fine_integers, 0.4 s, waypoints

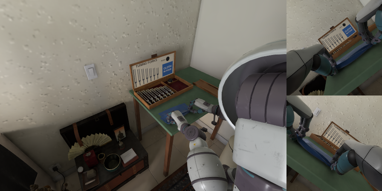R 457 -143 25, 57 1 -82, 81 10 57, 0, tips 22 50 152, 30 67 154, 6 65 154. L 463 51 25, 57 -4 -82, -81 16 -57, 0, tips 21 -51 154, 29 -68 156, 6 -63 156. Base. Camera 23 537 748, 67 -41 -61, -56 -83 -5
45745,-14291,2497,17614,19633,5723,0,2175,4979,15221,3006,6701,15400,565,6465,15379,46334,5112,2534,-16961,20277,-5788,0,2090,-5115,15445,2947,-6802,15570,585,-6340,15550,0,0,0

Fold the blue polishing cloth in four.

44466,-14342,2589,17546,19587,5722,0,2218,5496,15050,2973,6211,15217,570,6485,15354,45149,5244,2488,-16946,20230,-5894,0,2283,-7005,14810,2885,-5495,15088,648,-5643,15210,4,0,-5
